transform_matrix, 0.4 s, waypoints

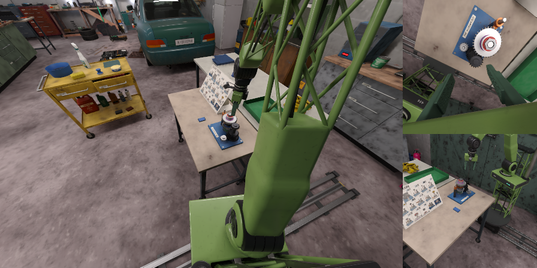R 607 -74 285, 0 0 -100, 86 -51 0, 70. Base. Camera 17 186 793, 64 -7 -76, -11 -99 0
matrix: 0.510 0.860 -0.001 0.607 0.860 -0.510 -0.002 -0.074 -0.002 0.000 -1.000 0.285; gripper: 0.070
base: 0.000 0.000 0.000

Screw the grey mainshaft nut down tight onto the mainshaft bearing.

done
